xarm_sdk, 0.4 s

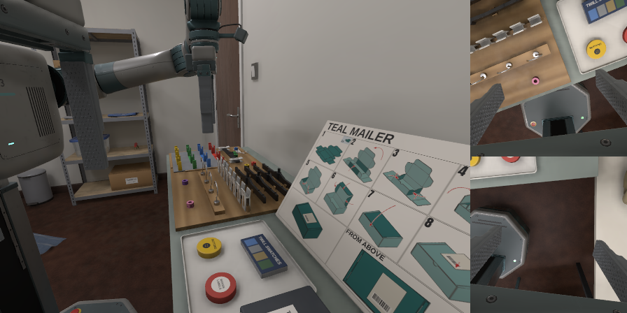R 457 -394 276, 0 0 -100, 0 -100 0, 128. L 577 -27 273, 0 0 -100, 0 -100 0, 128. Base. Camera 612 -590 352, 5 96 -29, 100 -6 -3
right.set_servo_cartesian([456.8, -394.5, 275.9, -179.7, 0.1, 0.0])
right.set_gripper_position(850)
left.set_servo_cartesian([577.2, -26.6, 272.7, -179.8, 0.1, 0.0])
left.set_gripper_position(850)
base.move(0.0, 0.0, 0.0)

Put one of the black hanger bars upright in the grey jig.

right.set_servo_cartesian([456.5, -393.2, 276.5, -179.9, 0.1, 0.0])
left.set_servo_cartesian([584.1, -13.5, 261.2, -179.9, 0.2, 6.5])
left.set_gripper_position(584)
base.move(-0.1, 0.1, 0.0)
